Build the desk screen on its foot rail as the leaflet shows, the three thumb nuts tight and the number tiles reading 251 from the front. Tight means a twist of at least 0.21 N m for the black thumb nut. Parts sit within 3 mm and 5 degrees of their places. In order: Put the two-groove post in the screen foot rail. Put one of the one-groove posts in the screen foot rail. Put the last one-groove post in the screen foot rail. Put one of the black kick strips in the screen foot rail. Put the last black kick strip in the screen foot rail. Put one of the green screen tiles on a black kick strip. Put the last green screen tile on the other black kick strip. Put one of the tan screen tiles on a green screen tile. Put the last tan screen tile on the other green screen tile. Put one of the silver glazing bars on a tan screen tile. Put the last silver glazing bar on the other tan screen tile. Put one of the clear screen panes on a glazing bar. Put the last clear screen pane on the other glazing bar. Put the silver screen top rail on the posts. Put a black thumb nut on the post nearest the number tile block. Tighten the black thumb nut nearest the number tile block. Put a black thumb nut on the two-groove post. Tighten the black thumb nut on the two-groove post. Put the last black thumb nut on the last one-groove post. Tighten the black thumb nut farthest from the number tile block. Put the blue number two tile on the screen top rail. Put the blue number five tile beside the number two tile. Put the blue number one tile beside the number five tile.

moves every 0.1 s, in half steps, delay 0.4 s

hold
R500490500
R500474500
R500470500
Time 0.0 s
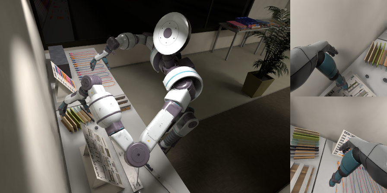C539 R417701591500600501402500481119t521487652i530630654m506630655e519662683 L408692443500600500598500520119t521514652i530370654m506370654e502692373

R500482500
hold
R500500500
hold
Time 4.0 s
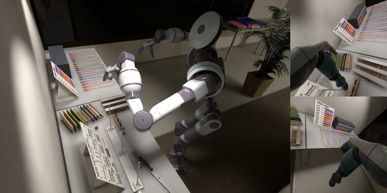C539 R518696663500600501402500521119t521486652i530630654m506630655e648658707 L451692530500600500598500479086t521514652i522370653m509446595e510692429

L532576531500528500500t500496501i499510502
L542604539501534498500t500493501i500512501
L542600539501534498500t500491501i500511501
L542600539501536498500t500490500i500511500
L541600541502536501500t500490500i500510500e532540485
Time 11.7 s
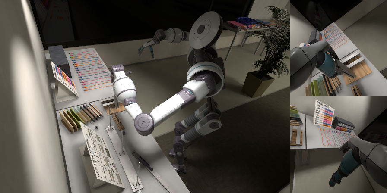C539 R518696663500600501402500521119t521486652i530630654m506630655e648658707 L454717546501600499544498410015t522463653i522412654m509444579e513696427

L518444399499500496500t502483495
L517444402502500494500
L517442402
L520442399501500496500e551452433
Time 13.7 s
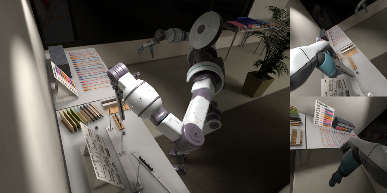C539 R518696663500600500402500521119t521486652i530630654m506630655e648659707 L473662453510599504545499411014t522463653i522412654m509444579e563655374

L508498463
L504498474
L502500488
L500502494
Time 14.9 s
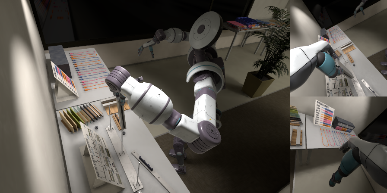C539 R518696663500600501402500521119t521486652i530630654m506630655e648658707 L477654431513599505545498411014t522463653i522412654m509444579e573648370

hold
hold
hold
hold
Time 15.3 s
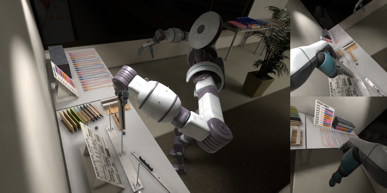C539 R519696663500600500402500521119t521486652i530630654m506630655e648658707 L480654431502600502545501411014t522463653i522412654m509444579e584640368

L504496501499500502500
hold
hold
L500506500499502504500
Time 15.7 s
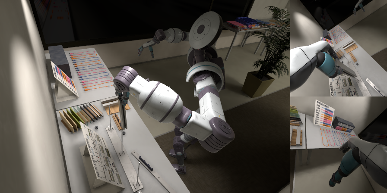C539 R518696663500600501402500521119t521486652i530630654m506630655e648658707 L479654431503600502545501411014t522463653i522412654m509444579e584640368

L503512499498504508500
L504508499498504508500
hold
hold
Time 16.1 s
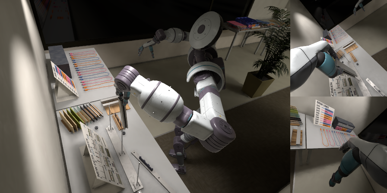C539 R519696663500600501402500521119t521486652i530630654m506630655e648658707 L480654431502600502545501411014t522463653i522412654m509444579e585640368

hold
hold
L500500500
hold
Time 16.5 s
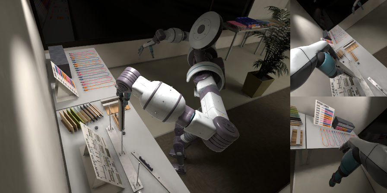C539 R519696663500600501402500521119t521486652i530630654m506630655e648658707 L480656431498600501543502410014t522463653i522412654m509444579e587638368

L502500501496500505500
L504502501494500511500
hold
hold
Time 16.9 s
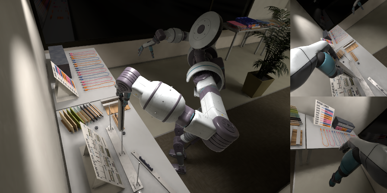C539 R518696663500600501402500521119t521486652i530630654m506630655e648658707 L480656431498600501543502410014t522463653i522412654m509444579e587638368

hold
hold
hold
L500498500
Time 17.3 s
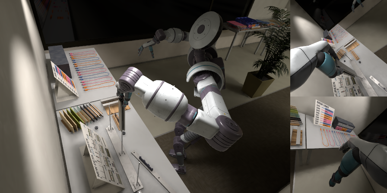C539 R519696663500600500402500521119t521486652i530630654m506630655e648658707 L481656431493600498543501410014t522463653i522412654m509444579e590636367

hold
hold
hold
L500498500499500502500
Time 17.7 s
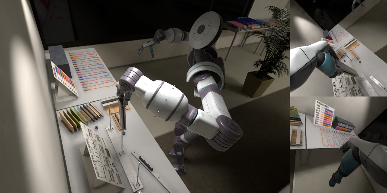C539 R518696663500600501402500521119t521486652i530630654m506630655e648658707 L480656431493600498543501410014t523463653i522412654m509444579e590636367

L500498500499500504500
L503498499
hold
hold
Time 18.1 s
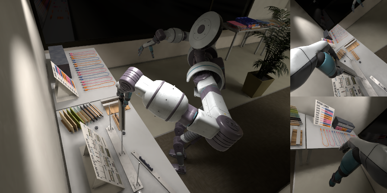C539 R518696663500600501402500521119t521486652i530630654m506630655e648658707 L480656431493600498543501410014t523463653i522412654m509444579e590636367

hold
hold
L496498501502500492500
L495496503504498487500
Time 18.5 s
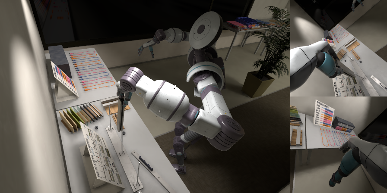C539 R518696663500600501402500521119t521486652i530630654m506630655e648658707 L480656431491600498543502410014t523463653i522412654m509444579e591635367

L493498502504498489500
hold
hold
hold
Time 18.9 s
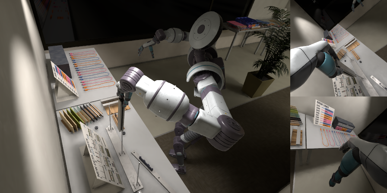C539 R519696663500600501402500521119t521486652i530630654m506630655e648658707 L480656431494600499543501410014t522463653i522412654m509444579e588637368

hold
hold
hold
L500500500501502498500
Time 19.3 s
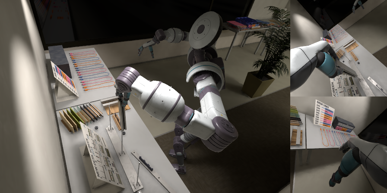C539 R518696663500600501402500521119t521486652i530630654m506630655e648658707 L480656431498600500544501410014t522463653i522412654m509444579e587638368

L502498501503502499500
hold
hold
hold
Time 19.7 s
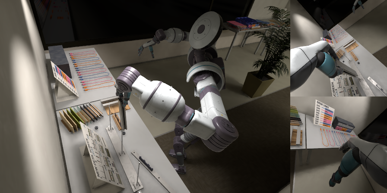C539 R518696663500600501402500521119t521486652i530630654m506630655e648658707 L480656431498600500544501410014t523463653i522412654m509444579e586639368

hold
hold
L500500500
L502504501
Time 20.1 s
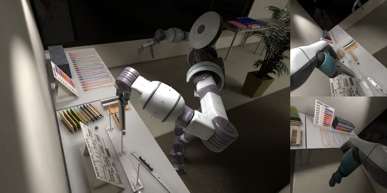C539 R518696663500600501402500521119t521486652i530630654m506630655e648658707 L480656431499600501543501410014t523463653i522412654m509444579e587638368

L502510501
L502514501
L500512500501500498500
hold
